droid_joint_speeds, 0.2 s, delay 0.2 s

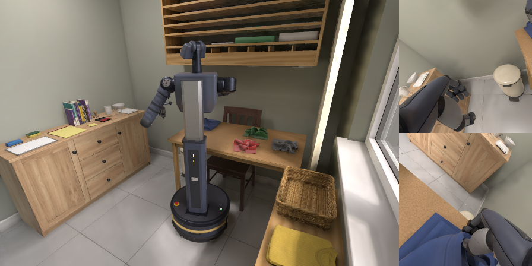R joints 73 -5 -101 47 94 -51 -25, 565 108 132, -7 -24 -97, 25 94 -25, 0, tips 17 38 124, 21 53 126, 3 49 125, -12 47 122, -28 49 109. L joints -26 29 25 129 27 -69 16, 382 417 183, 8 2 -100, -96 -25 -8, 36, tips 15 -21 124, 21 -72 125, 4 -73 125, -12 -73 121, -28 -75 109. Torso joints 764. Base. Camera -1400 -304 788, 90 19 -39, 19 -98 -3

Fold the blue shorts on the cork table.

[0.00, 0.00, -0.04, 0.00, 0.05, 0.03, -0.01, 1.00, 0.000, 0.000, 0.000, 0.000, 0.000, 0.000, 0.000, 0.000, 0.000, 0.000, 0.000, 0.000, 0.000, 0.000, 0.000, 0.01, 0.00, -0.01, 0.00, -0.01, 0.00, 0.00, 0.62, 0.000, 0.000, 0.000, 0.000, 0.000, 0.000, 0.000, 0.000, 0.000, 0.000, 0.000, 0.000, 0.000, 0.000, 0.000, 0.001, 0.000, 0.000, 0.00]
